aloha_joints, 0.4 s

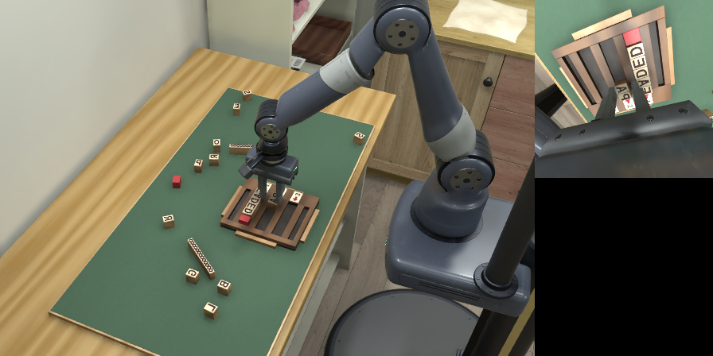R joints -12 34 99 0 47 -73, 458 85 66, 0 0 -100, 100 -9 0, 30. Torso joints 528. Base. Camera 151 1019 1079, 23 -68 -70, -94 -33 1
[-0.210, 0.599, 1.722, 0.000, 0.818, -1.272, 0.27, 0.528, 0.000, 0.000, 0.000]

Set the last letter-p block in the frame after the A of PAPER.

[-0.124, 0.704, 1.456, -0.002, 0.978, -0.927, 0.32, 0.528, 0.000, 0.000, 0.000]
